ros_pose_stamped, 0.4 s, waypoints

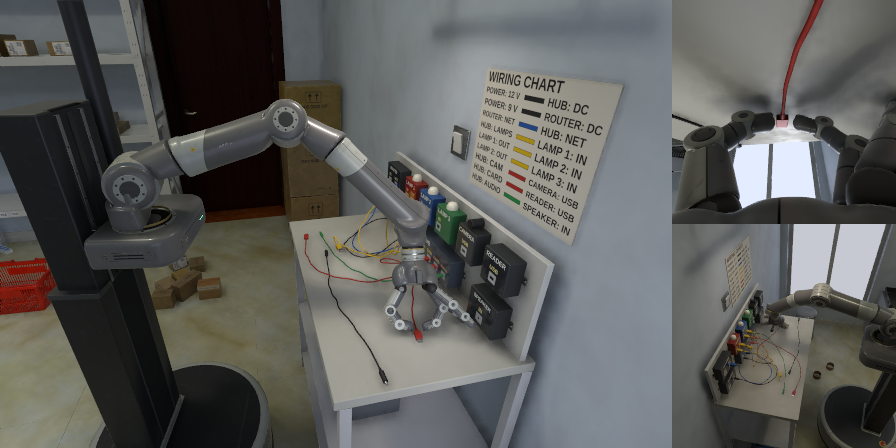R 742 -153 10, 2 -50 -86, 100 -2 4, 22, tips 0 -24 158, 30 126 155, 0 22 160, -30 126 155. Camera 507 -860 671, 4 89 -45, 100 -4 -1
pose: {position: {x: 0.7418, y: -0.1529, z: 0.0101}, orientation: {x: 0.693, y: 0.672, z: -0.172, w: 0.196}}
gripper: {position: 0.0219}
thumb: {thumb_x: 0.0000, thumb_y: -0.0236, thumb_z: 0.1580}
index: {index_x: 0.0303, index_y: 0.1263, index_z: 0.1554}
middle: {middle_x: 0.0000, middle_y: 0.0216, middle_z: 0.1603}
ring: {ring_x: -0.0303, ring_y: 0.1261, ring_z: 0.1552}

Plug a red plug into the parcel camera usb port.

pose: {position: {x: 0.7419, y: -0.1527, z: 0.0029}, orientation: {x: 0.692, y: 0.673, z: -0.171, w: 0.196}}
gripper: {position: 0.0225}
thumb: {thumb_x: 0.0000, thumb_y: -0.0237, thumb_z: 0.1579}
index: {index_x: 0.0303, index_y: 0.1293, index_z: 0.1526}
middle: {middle_x: 0.0000, middle_y: 0.0215, middle_z: 0.1603}
ring: {ring_x: -0.0303, ring_y: 0.1261, ring_z: 0.1553}
